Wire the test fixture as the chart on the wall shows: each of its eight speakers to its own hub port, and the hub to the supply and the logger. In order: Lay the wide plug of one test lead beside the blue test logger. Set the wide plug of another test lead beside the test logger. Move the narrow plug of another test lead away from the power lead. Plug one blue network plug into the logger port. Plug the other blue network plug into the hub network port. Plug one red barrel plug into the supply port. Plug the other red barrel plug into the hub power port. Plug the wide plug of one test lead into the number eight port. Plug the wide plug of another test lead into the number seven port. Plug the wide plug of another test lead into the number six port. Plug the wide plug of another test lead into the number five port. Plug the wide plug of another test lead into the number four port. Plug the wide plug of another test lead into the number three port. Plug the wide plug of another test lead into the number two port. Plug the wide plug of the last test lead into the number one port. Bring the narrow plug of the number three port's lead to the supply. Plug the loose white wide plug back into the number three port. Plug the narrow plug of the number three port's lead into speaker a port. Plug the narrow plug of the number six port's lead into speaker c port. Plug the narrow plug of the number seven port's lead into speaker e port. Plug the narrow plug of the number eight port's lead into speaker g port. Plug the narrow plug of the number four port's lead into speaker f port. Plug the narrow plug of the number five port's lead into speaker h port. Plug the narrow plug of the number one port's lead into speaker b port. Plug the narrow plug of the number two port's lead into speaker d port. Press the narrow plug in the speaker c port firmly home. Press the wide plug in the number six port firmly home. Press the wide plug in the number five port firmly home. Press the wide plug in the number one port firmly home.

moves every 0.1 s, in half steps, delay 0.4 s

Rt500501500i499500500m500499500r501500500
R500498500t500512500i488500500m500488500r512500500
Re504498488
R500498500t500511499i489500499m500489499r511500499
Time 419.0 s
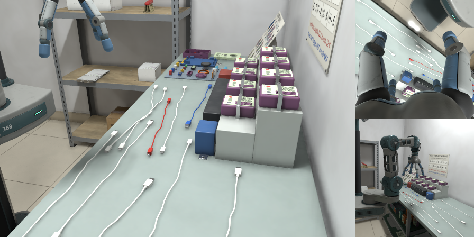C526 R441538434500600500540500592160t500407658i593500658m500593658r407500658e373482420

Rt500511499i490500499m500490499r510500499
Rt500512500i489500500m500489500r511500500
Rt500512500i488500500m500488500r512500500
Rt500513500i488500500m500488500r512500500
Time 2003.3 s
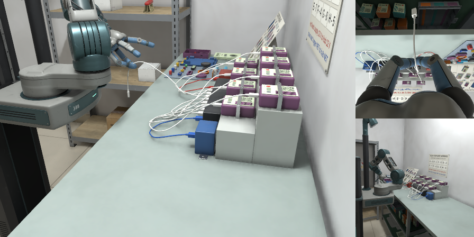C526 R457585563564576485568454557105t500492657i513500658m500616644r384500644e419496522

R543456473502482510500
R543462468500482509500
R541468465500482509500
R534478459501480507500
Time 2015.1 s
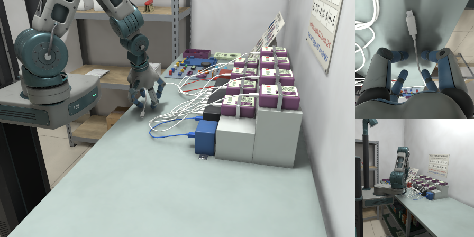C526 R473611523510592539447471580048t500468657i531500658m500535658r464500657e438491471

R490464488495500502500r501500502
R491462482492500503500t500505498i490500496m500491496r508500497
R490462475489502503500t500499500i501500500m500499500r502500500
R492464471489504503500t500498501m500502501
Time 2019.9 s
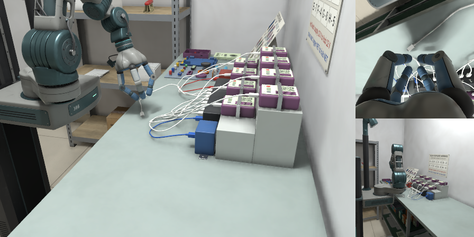C526 R469599506530592477595473515026t500478657i522500657m500522657r478500657e426487479

R502504496498538499500
R502506496498536499500
R500504496498536499500
R502504496498538499500
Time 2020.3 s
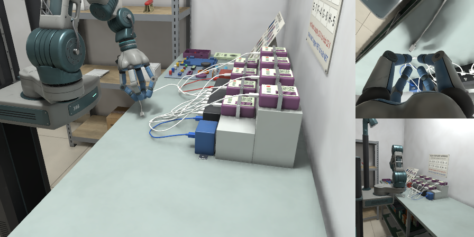C526 R469600505524592469596472492026t500478657i522500657m500522657r478500657e429488483

R502504496498536499500
R502504496498532499500
R502502496498524499500
R501502498500516500500
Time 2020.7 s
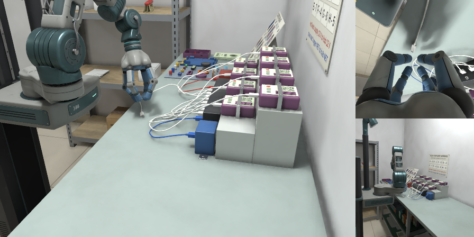C526 R469601504514591461589471463026t500478657i522500657m500522657r478500657e433491488

hold
R500500500500502500500
hold
hold
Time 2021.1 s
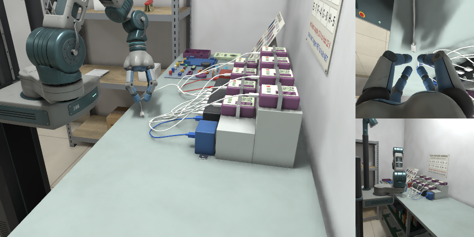C526 R470602503507591459580470448026t500478657i522500657m500522657r478500657e436493489

R499506497498498504500
R499514497498498508500
R499524497499498511500
R499532497498498513500
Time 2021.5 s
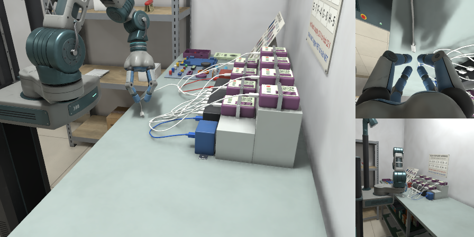C526 R470602503506591459580470447026t500478657i522500657m500522657r478500657e436493489

R498534499498498513500
R498532499498498508500
R498526499
R498518499
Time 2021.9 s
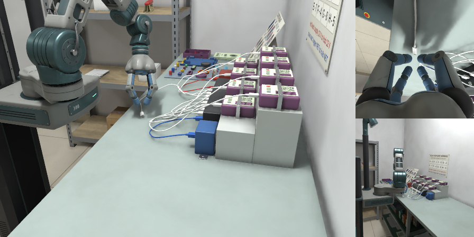C526 R469607503500590457582475449026t500478657i522500657m500522657r478500657e440495492

R500510500
hold
hold
R500500500
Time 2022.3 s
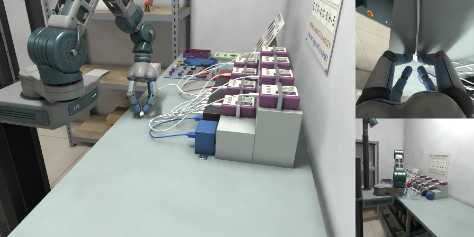C526 R469612503498590456584478450026t500478657i522500657m500522657r478500657e442499495

hold
hold
Rt500505500i495500500m500495500r505500500
hold
